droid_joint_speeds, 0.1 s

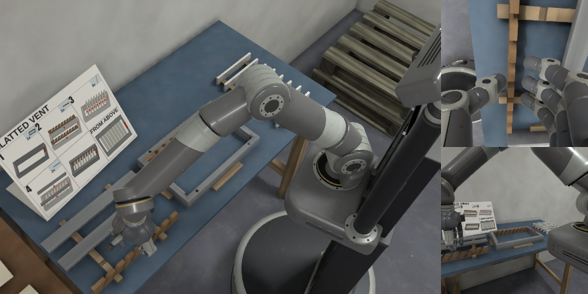R joints -35 41 18 91 -36 58 61, 491 438 92, 8 -2 -100, 96 -25 9, 21, tips 0 -23 176, 30 21 178, 0 21 178, -30 21 178. Torso joints 730. Camera 76 880 1392, 22 -54 -81, -89 -46 6

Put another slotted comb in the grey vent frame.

[0.00, 0.05, -0.02, 0.06, 0.01, -0.13, 0.07, 0.86, 0.000, 0.000, 0.000, 0.000, 0.000, 0.000, 0.000, 0.000, 0.000, 0.000, 0.000, 0.000, -0.001]
